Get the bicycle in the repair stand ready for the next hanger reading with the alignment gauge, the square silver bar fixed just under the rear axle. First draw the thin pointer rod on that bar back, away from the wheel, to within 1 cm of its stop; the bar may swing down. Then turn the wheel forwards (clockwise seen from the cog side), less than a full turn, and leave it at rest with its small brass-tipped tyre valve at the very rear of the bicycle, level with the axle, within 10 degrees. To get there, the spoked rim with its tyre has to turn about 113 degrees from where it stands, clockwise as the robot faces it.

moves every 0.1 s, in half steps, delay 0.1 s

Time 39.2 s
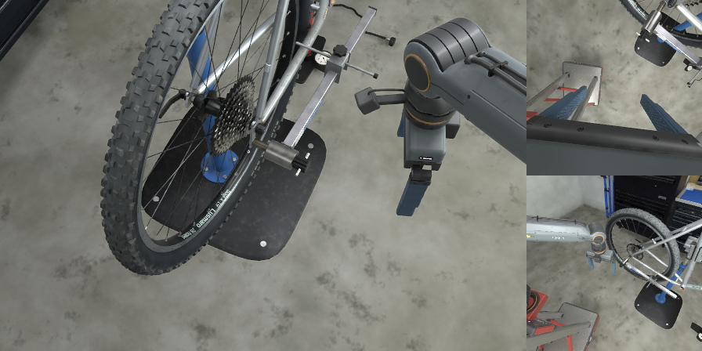C562 R551713364500600500512500599128e599617272

hold
R501502504502498501500
R503506510509496502500
R506512519518494503500
R508518527524490503493
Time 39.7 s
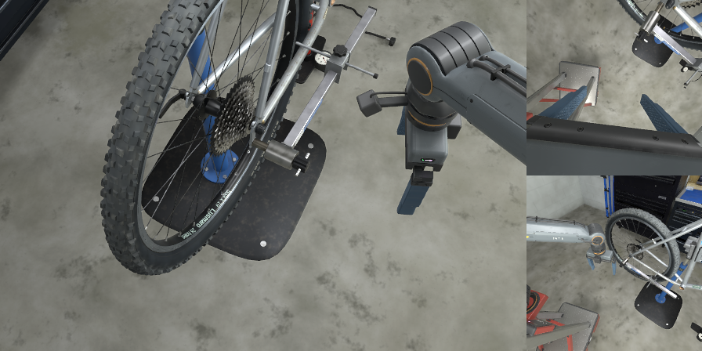C562 R551715366499600506510494599128e600617270

R511520536530488504500
R512522540533486505490
R512524542535484504500
R511526543537482504489
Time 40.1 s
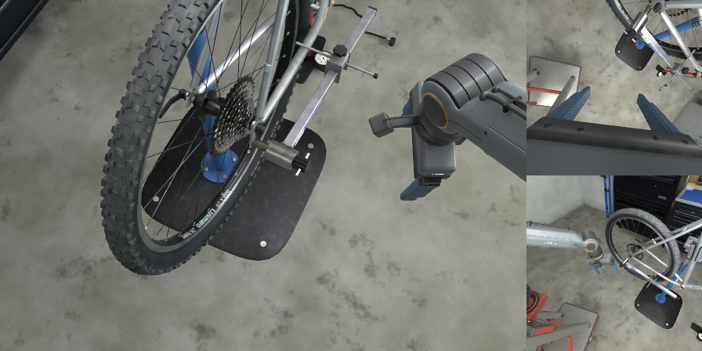C562 R553719373495597525501475597111e603616266

R509524543535482504500
R509524543534482502488
R507524546534480502500
R507524546534480502488
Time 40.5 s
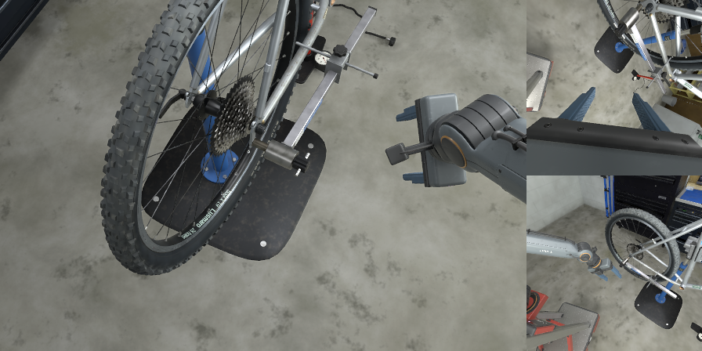C562 R555725383487586550488449585088e605615262

R510526547535480504500
R506526548533480505487
R506526550533480505500
R505528551533480505487
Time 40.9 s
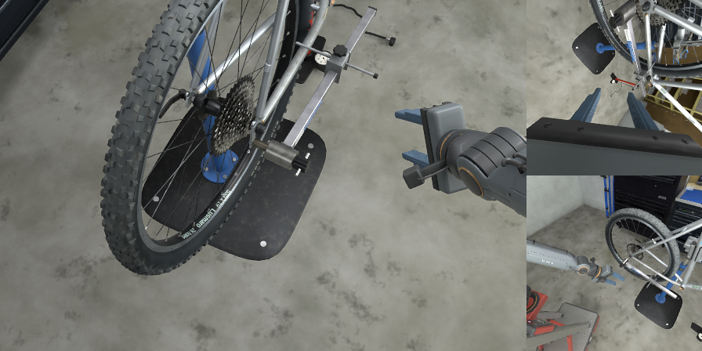C562 R557730392477573564479432570063e605616265

R505526551533478505500
R505526553533478507487
R503526553532480509500
R501526552532480509500
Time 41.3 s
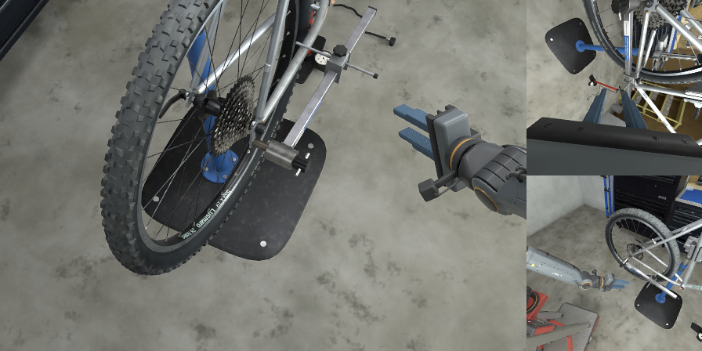C562 R557737404462553576473415546037e603620282

R500524550533480511500
R498524549531482514500
R498522549532482516500
R497520547532482516500
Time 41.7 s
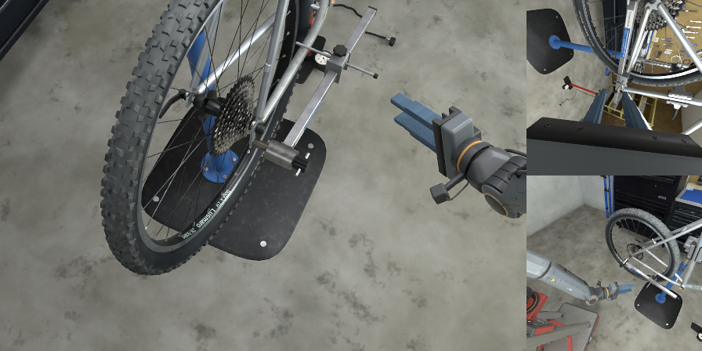C562 R557742415447532579476405522037e603629303

R497518545532484518500
R495518541532484518500
R497518538530486518500
R497514532528486517500
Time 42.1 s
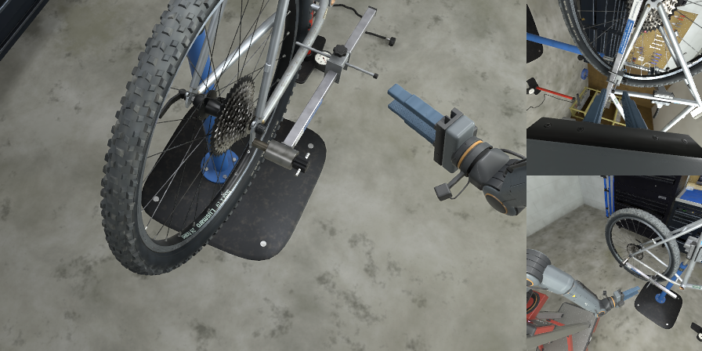C562 R557746424436507576487401498037e605645324

R497508524525490514500
R499506517517494509500
R498504509510496505500
hold
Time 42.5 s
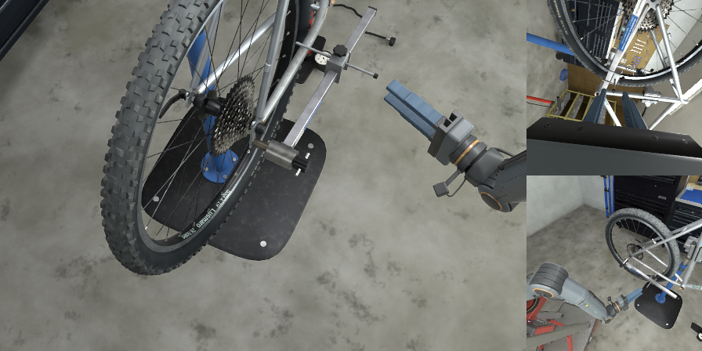C562 R556748427431492572495401484037e607656334

hold
R499498502500500500493
R489498514
R481498527
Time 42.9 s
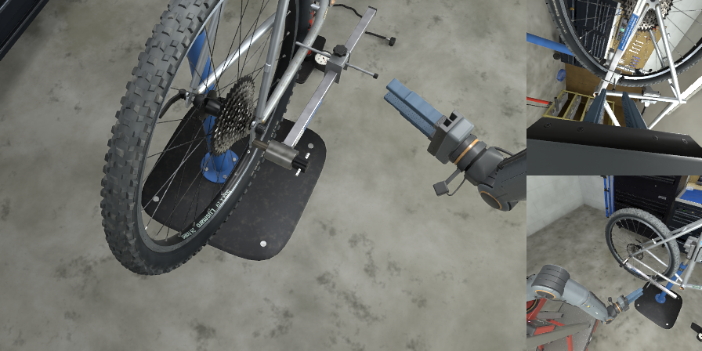C562 R555748429431492572495402484037e606656334

R470496538
R465494544
R466496539500502500492
R474496533
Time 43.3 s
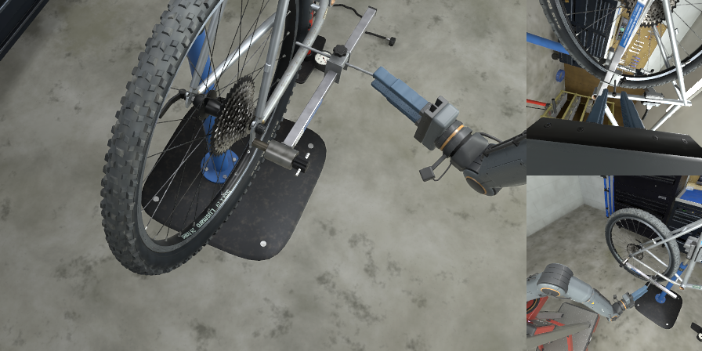C562 R549747437431491572495402483022e602659336

R482498518
hold
hold
R502500499500500500478
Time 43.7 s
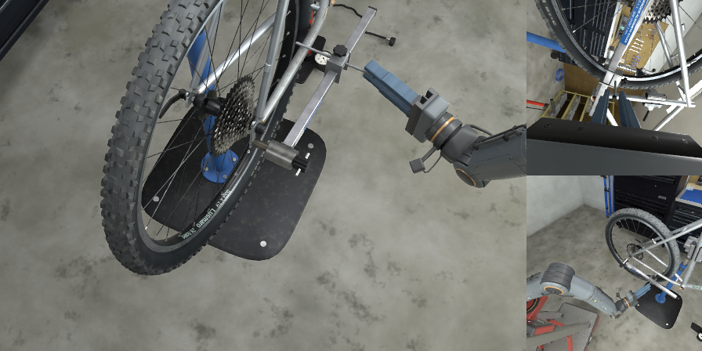C562 R547746439432491572495402483022e601660336

hold
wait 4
R500500500
R504500499
R514500492
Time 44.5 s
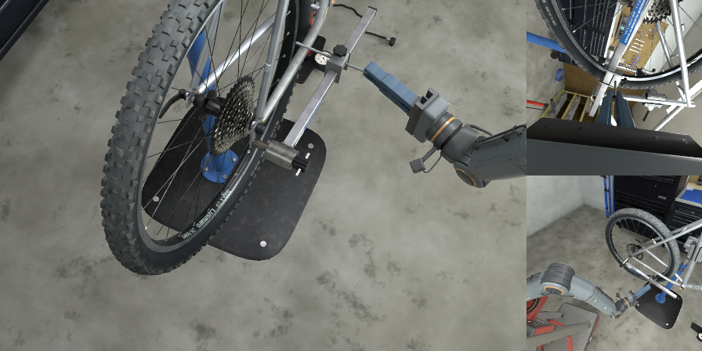C562 R547746439431491572495402483009e601660336

R530502483
R545502476
R552504472
R550506473497500503500
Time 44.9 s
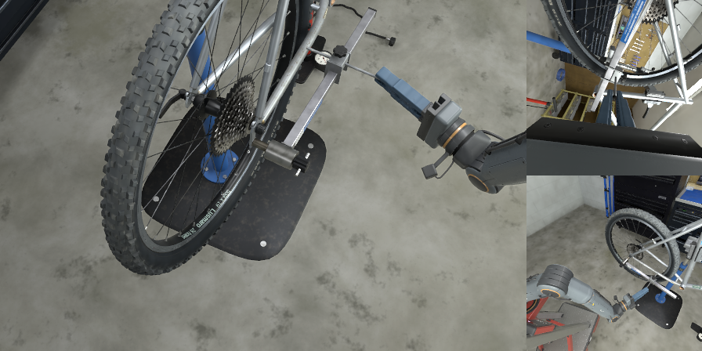C562 R554747436431492572495401484009e604659336

R541512477493500504500
R527524486490500507500
R512534492486500508500
R503542495482500510500
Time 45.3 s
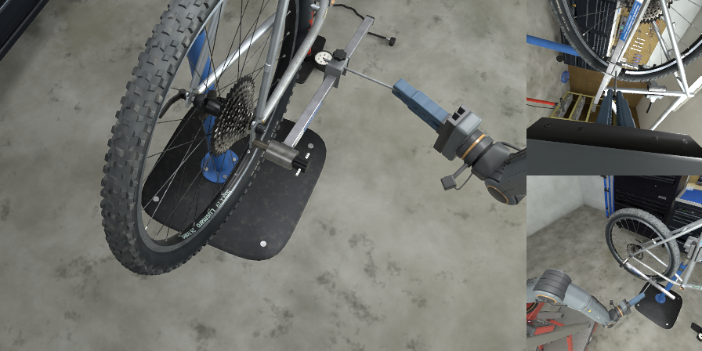C562 R561753431431494572499400492009e610660337

R500550492479500513500
R496562487475500514500
R492574481470498517500
R489578476466498518500
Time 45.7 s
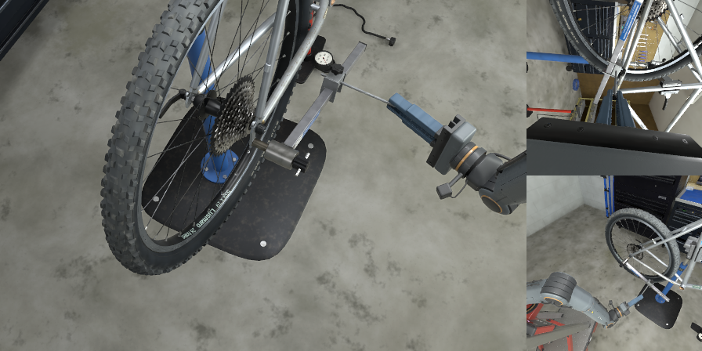C562 R559766429431500572509401510009e609666341

R485578471466498518500
R484572467466500518500
R480572462466500518500
R479570456466498518500
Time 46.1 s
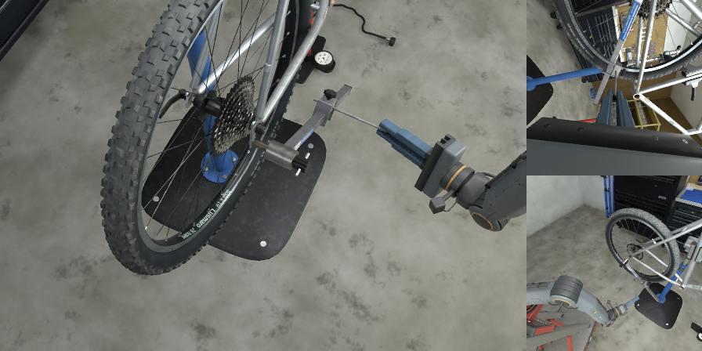C562 R556780424430508571521407531009e607671344

R475566451466498518500
R474562447466498518500
R473558443466498518500
R470552440466498518500
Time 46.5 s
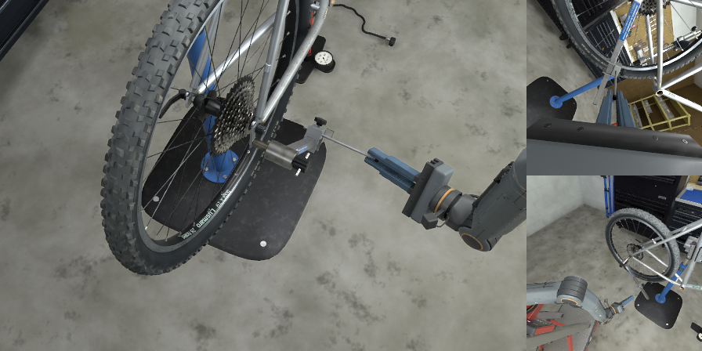C562 R549795413427516567534424555009e602679347

R469548436463498517500
R466544433463498517500
R464538429466498518500
R464532427466498518500
